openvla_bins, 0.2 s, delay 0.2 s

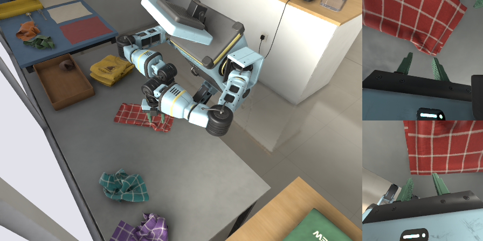R -63 -86 1255, 0 65 76, -100 -3 3, 50. L -118 -2 1153, 1 65 76, 100 4 -4, 50. Base. Camera 954, 0 -65 -76

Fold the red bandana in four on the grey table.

120 116 128 128 128 128 116 128 128 128 128 128 128 116 128 128 128
